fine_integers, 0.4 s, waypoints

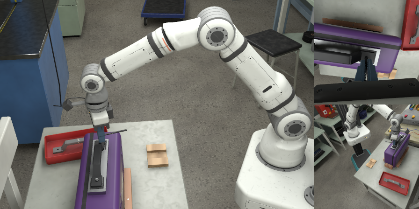R 605 246 986, -1 0 -100, 65 -76 -1, 4. Base. Camera 61 1035 1793, 32 -74 -59, -92 -39 -2
60545,24642,98606,-29389,-10944,77,435,0,0,0

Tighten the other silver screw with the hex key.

60599,24746,98878,-29337,-11065,101,8,-17,0,0
